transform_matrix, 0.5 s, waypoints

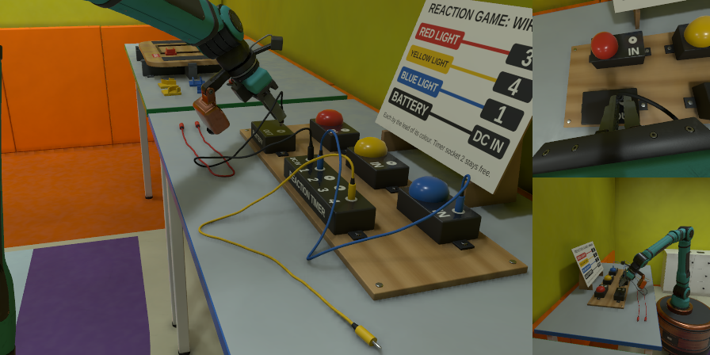R 695 379 92, 60 -2 -80, -3 -100 0, 10. Camera 174 -626 418, 41 83 -39, 90 -44 1
matrix: 0.803 -0.028 0.596 0.695 -0.021 -1.000 -0.019 0.379 0.596 0.002 -0.803 0.092; gripper: 0.010

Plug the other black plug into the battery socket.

matrix: 0.803 -0.028 0.595 0.697 -0.021 -1.000 -0.019 0.379 0.596 0.002 -0.803 0.078; gripper: 0.000
